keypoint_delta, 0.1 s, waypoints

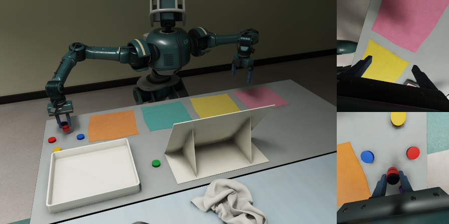R -539 749 1108, -1 100 0, -96 -1 -30, 33. L 395 637 1385, 0 100 1, 52 1 -85, 110. Base. Camera 807, -1 53 85, 100 2 0

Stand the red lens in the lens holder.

R505479500470500490533501509 L500500500499500499501500500 B500500500
